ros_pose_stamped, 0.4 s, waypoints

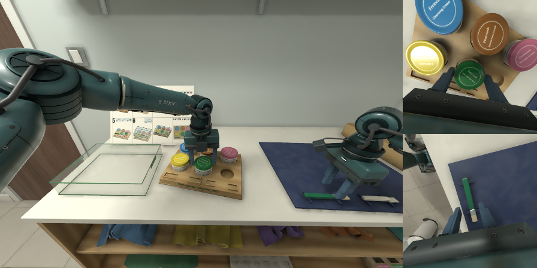R 401 -381 64, 1 0 -100, 100 -3 1, 40. L 516 -2 62, 3 -7 -100, -1 -100 7, 69. Base. Camera 118 2 400, 87 1 -49, 1 -100 0
right_pose: {position: {x: 0.4011, y: -0.3809, z: 0.0643}, orientation: {x: 0.717, y: 0.697, z: 0.003, w: 0.005}}
right_gripper: {position: 0.0403}
left_pose: {position: {x: 0.5159, y: -0.0022, z: 0.0622}, orientation: {x: 0.999, y: -0.003, z: 0.017, w: 0.034}}
left_gripper: {position: 0.0689}
base: {forward: 0.0000, left: 0.0000, turn_left: 0.000}

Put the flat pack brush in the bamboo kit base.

right_pose: {position: {x: 0.4021, y: -0.3814, z: 0.0641}, orientation: {x: 0.721, y: 0.693, z: 0.006, w: 0.001}}
left_pose: {position: {x: 0.5159, y: -0.0036, z: 0.0517}, orientation: {x: 0.920, y: -0.391, z: 0.025, w: 0.027}}
left_gripper: {position: 0.0575}
base: {forward: 0.0002, left: -0.0002, turn_left: 0.000}
